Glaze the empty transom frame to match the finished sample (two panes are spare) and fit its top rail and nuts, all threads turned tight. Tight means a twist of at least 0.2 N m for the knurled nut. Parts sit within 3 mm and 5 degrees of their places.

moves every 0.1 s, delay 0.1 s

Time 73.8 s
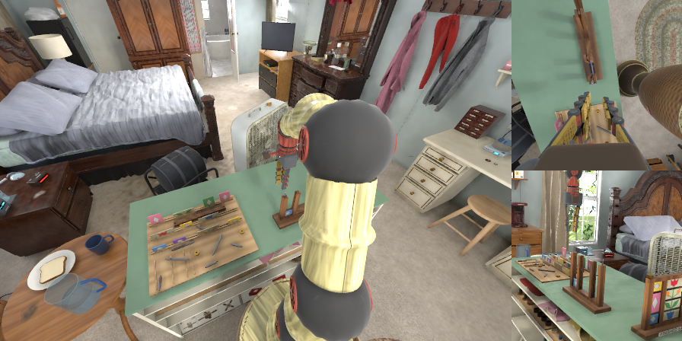C543 R530654393501600500525499403024e530535301

R469540479501509501500
R468540479501509500500e489505511
R468540479501509500500e488506514
R468540479500509501500e486508516
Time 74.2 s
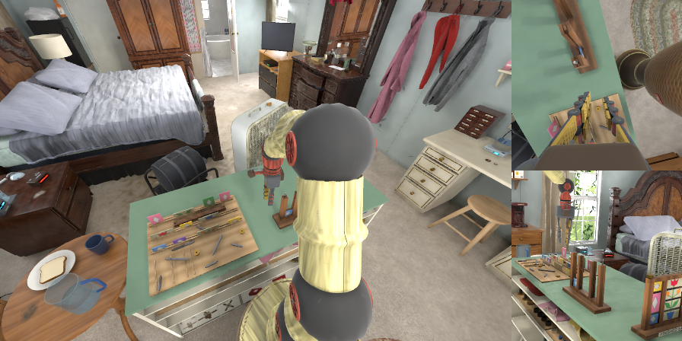C543 R516672385501600500512500401024e526537303

R469540479500509501500e485511517
R469540480501509501500e483513518
R469540480501508501500e481514519
R469540479500508501500e478516522
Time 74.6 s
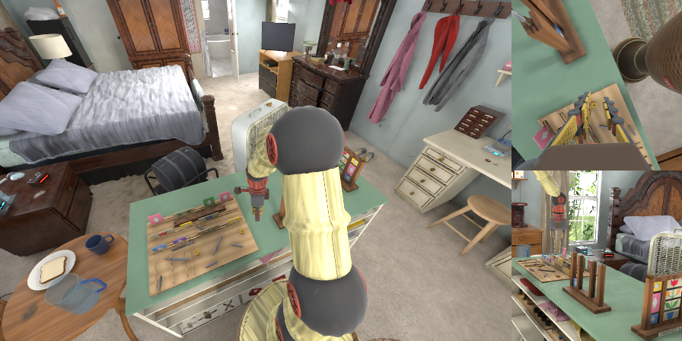C543 R503690377501600500498500400024e520541310

R469540480501509501500
R470539481501509501500
R471537481501508501500
R475532484501507501500
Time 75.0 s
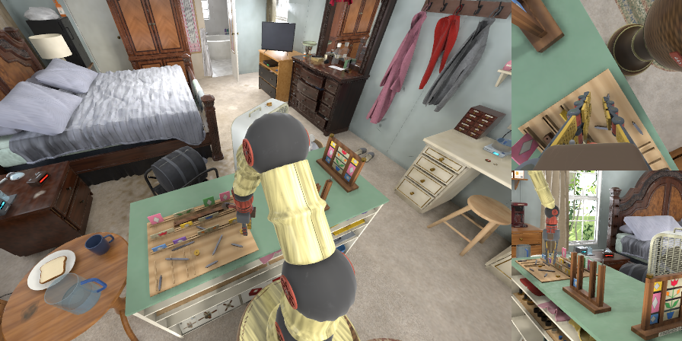C543 R489708368501600500486501401024e510548318

R480526487500506501500
R487517492500504501500
R492510495500502501500
R497503497
